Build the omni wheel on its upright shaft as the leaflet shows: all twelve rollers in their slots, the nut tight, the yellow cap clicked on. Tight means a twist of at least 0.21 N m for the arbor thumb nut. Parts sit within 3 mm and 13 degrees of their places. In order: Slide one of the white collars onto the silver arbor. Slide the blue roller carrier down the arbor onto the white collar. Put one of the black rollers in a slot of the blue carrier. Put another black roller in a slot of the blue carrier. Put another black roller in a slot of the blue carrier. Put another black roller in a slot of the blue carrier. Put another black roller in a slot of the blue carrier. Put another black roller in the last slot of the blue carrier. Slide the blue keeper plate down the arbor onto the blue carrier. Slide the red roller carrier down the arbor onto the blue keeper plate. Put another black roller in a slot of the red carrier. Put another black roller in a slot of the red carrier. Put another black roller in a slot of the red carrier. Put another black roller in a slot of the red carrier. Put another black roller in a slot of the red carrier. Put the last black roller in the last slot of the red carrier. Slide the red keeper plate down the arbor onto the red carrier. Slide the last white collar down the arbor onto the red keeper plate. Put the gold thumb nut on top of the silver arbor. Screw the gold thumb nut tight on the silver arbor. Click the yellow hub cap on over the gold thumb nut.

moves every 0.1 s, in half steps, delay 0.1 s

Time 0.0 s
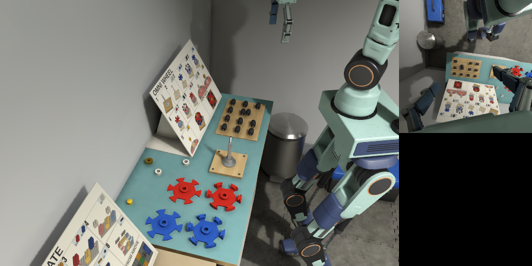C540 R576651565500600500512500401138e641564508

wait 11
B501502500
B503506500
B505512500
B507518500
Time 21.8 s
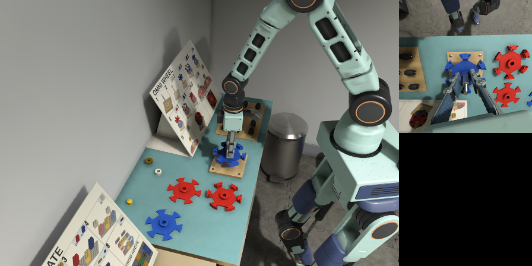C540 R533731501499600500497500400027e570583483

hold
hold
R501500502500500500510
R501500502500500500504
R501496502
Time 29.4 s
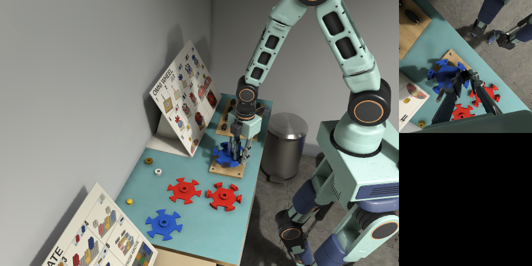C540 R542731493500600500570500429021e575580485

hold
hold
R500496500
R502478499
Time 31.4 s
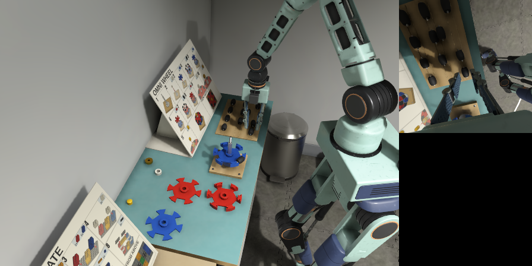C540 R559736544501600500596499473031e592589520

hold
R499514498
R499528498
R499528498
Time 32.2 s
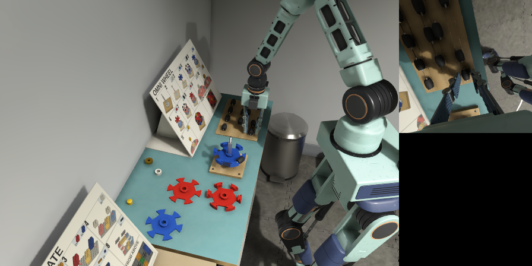C540 R558741544500600500596500473031e589592522

hold
R500500500502500499469
R500500500
R499500498500500500500
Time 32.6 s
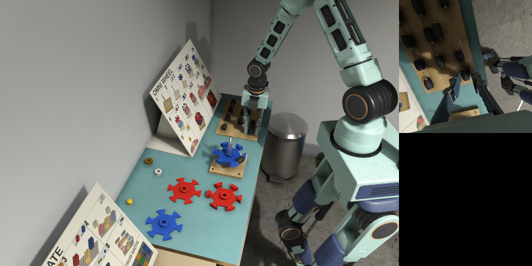C540 R559742544500600501596500473025e588592522

hold
R500496500
R496480498
R487464489500498500500
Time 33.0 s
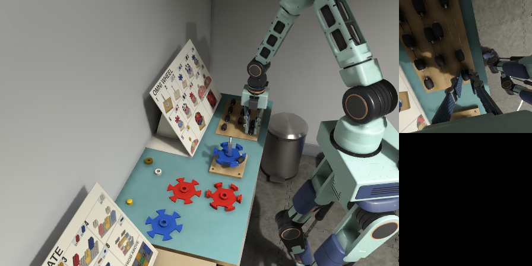C540 R558741543500600500596500473021e588592522

R462458472500490500500
R435460455500482500500
R420466446500476500500
R418472442499476498500
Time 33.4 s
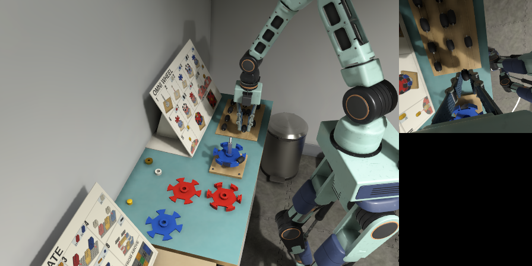C540 R548732537500600501598500482021e588587515

R418476442498476501500
R417478441498474501500
R420478439500474500500
R424476434500476500500
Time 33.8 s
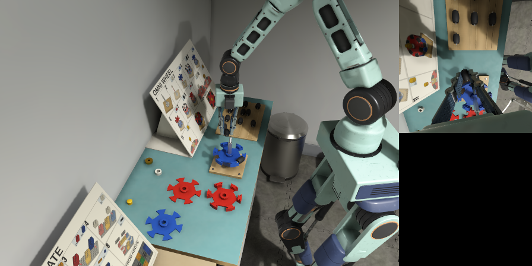C540 R530726524500600500600500502021e581587509

R445478421498476501500
R470482413498476501500
R494494417499480503500
R509510431501484502500
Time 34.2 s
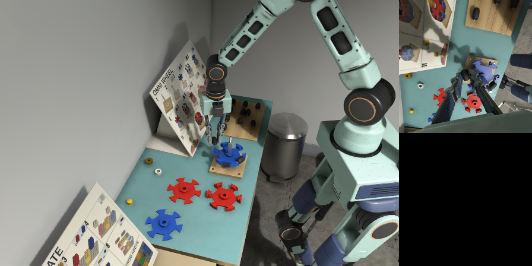C540 R520722506500600500598500520021e576586502

R512522458500490500500
R506526482
R502518496497500499500
hold
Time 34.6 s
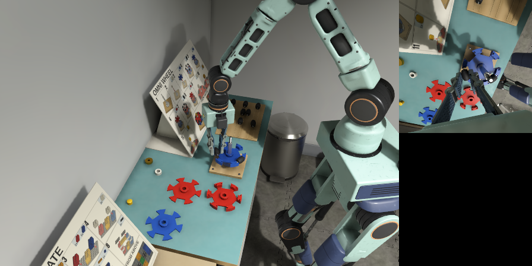C540 R521727498500600501597500526020e574586498

hold
hold
R498506501
R498514501497498499500
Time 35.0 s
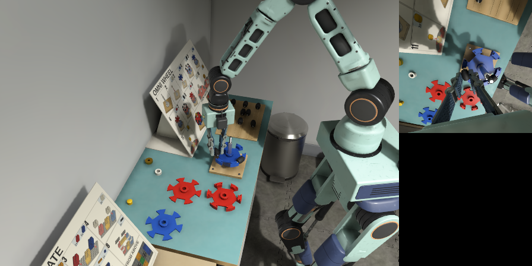C540 R521727498500600500597500526021e573587499

R500516500
R500514500
R500510500
R500508500
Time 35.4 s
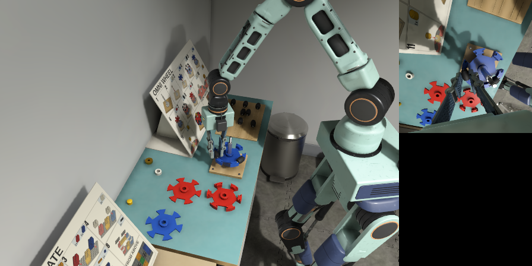C540 R521730498500600499596500526021e572589501

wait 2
R500500500
hold
R500500500499500498510
hold
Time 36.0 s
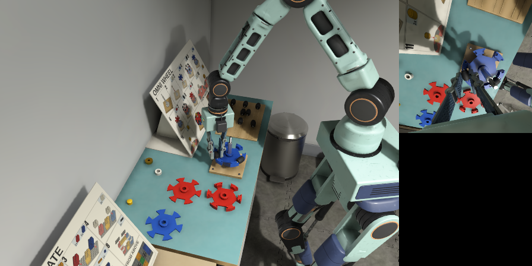C540 R521731498500600499596500526021e571589501

hold
hold
hold
hold
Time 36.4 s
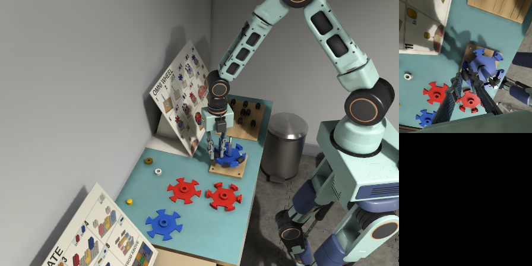C540 R521731498501600498596499526022e571590501

hold
hold
R500496500
R499480503
R499466510500504500500
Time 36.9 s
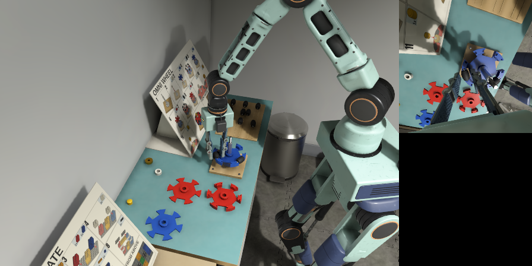C540 R521731498501600498596499526031e571589501

R496472543501512502500
R496490578500522500500
R506506595500528500500
R518512599500530500500
